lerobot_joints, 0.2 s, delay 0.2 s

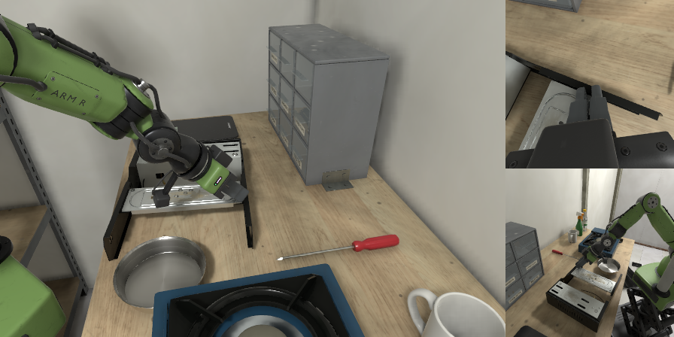R joints -46 42 33 106 18 -5 -12, 230 510 938, 22 61 -77, 94 -33 0, 7. Torso joints 192. Camera 563 84 1335, -48 69 -54, 83 56 -2
{"j1.pos": -46.3, "j2.pos": 42.4, "j3.pos": 33.4, "j4.pos": 105.6, "j5.pos": 17.7, "j6.pos": -5.2, "j7.pos": -11.6, "grip.pos": 8, "t1.pos": 192.0}

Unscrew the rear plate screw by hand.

{"j1.pos": -46.2, "j2.pos": 42.3, "j3.pos": 33.4, "j4.pos": 105.5, "j5.pos": 17.7, "j6.pos": -5.0, "j7.pos": -11.7, "grip.pos": 24, "t1.pos": 192.0}
